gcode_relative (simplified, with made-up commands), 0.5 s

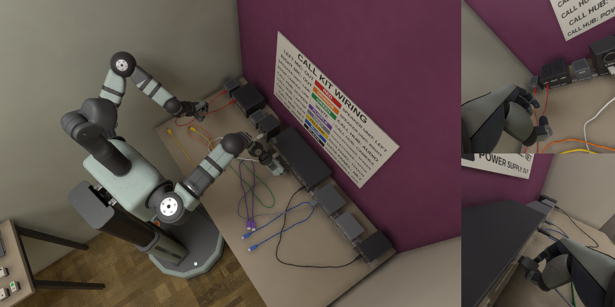R 551 -330 49, 44 -14 -89, -32 -95 -1, 8, tips 12 25 104, 13 53 105, 6 38 52, -8 36 47. L 481 84 205, 8 -20 -98, -94 -34 0, 10, tips 14 -23 91, 15 -55 92, 6 -37 62, -9 -34 55. Base. Camera 66 -592 1411, 26 34 -91, 66 -74 -9

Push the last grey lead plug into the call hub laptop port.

T1 G91 G1 X-6.6 Y1.2 Z0.3 A0.0 B0.0 C0.0 S0.0
T2 G91 G1 X0.5 Y-0.2 Z-0.2 A0.0 B0.0 C0.0 S10.4
